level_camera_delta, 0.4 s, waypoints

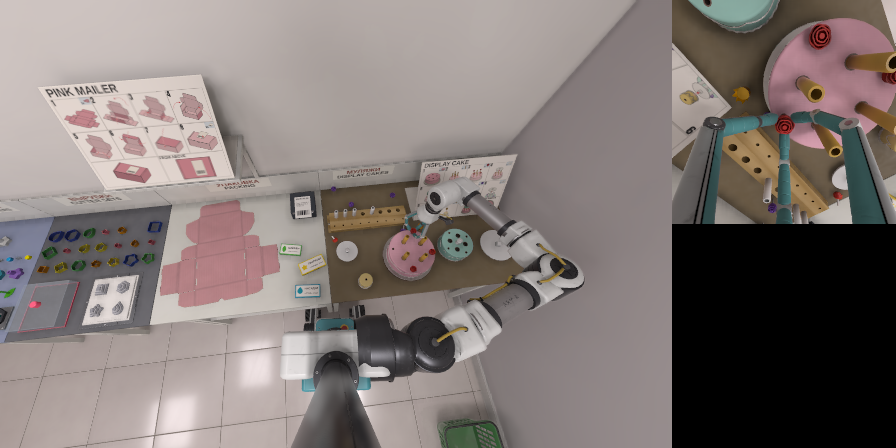R 336 997 427, -6 100 -2, -85 -6 -52, 19, tips 0 -15 199, 15 8 199, -14 9 198. Base. Camera 1112, -1 91 42, 100 1 0

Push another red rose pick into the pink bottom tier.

R500513499500500500485t500517494i477487490m522487491 B500500500
